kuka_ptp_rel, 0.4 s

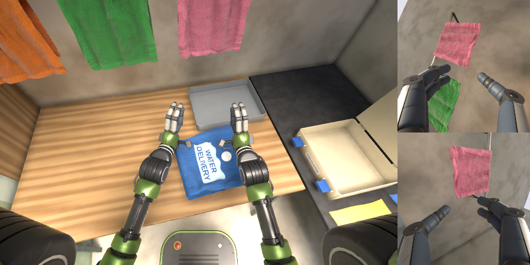R joints -11 -21 123 -3 -25 3, 545 -132 320, 87 16 46, -45 -8 89, 50, tips 0 -34 146, 12 33 147, -12 33 146. L joints -18 -19 121 1 -25 0, 546 70 320, 84 -27 46, 44 -15 -89, 49, tips 0 34 146, 12 -32 146, -12 -32 146. Torso joints 668. Base. Head 0 57. Camera 100 -1 860, 54 0 -84, 0 -100 0

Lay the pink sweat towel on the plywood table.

R: PTP_REL {A1 -0.12, A2 -0.05, A3 0.07, A4 -0.27, A5 -0.01, A6 0.24}
R: GRIP(50.3)
L: PTP_REL {A1 0.06, A2 -0.09, A3 0.08, A4 0.14, A5 0.04, A6 -0.12}
L: GRIP(49.7)
SET_base({forward 61.9, left -90.6, turn_left 7.02})
